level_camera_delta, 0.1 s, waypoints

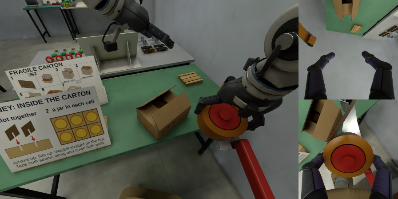R 190 271 188, 6 97 24, 91 4 -42, 99, tips 0 -58 147, 0 57 147. L 25 133 364, 58 62 52, -65 -4 76, 71, tips 0 44 146, 0 -44 147. Base. Camera 606, 0 72 69, 100 0 0

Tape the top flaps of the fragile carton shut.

R500537500500500499486t500526500i500458496 L501537501500500500501t500500500i500500500 B500500500
